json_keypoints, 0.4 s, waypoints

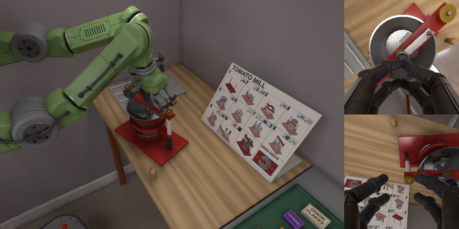R 522 -301 304, 31 0 -95, 1 100 0, 42, tips 19 -29 146, 18 29 146, -18 29 147, -18 -29 147. L 570 -149 261, 1 -1 -100, -71 -71 0, 0, tips 18 4 146, 18 -5 146, -18 -6 146, -18 4 146. Base. Camera 92 -759 794, 55 52 -65, 68 -73 0
{"right": {"points": [485.5, -300.2, 417.8, 522.2, -331.5, 303.7, 522.6, -269.7, 303.6], "thumb": [18.9, -29.0, 146.5], "index": [18.4, 28.8, 146.4], "middle": [-18.4, 28.6, 146.7], "ring": [-18.4, -28.8, 146.6]}, "left": {"points": [568.6, -148.1, 381.2, 563.1, -156.0, 261.2, 577.3, -141.9, 261.3], "thumb": [18.4, 4.0, 146.1], "index": [18.4, -5.0, 146.4], "middle": [-18.4, -5.8, 146.2], "ring": [-18.4, 3.5, 146.1]}, "base": [0.0, 0.0, 0.000]}

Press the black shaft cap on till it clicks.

{"right": {"points": [487.2, -301.1, 417.3, 523.9, -332.6, 303.2, 524.3, -270.5, 303.1], "thumb": [18.9, -28.8, 146.4], "index": [18.4, 29.3, 146.3], "middle": [-18.4, 28.4, 146.4], "ring": [-18.4, -28.6, 146.2]}, "left": {"points": [569.7, -149.5, 378.2, 562.6, -156.4, 258.2, 576.8, -142.3, 258.2], "thumb": [18.4, -22.0, 129.2], "index": [18.4, 32.8, 118.8], "middle": [-18.4, 30.3, 120.2], "ring": [-18.4, -33.3, 119.1]}}
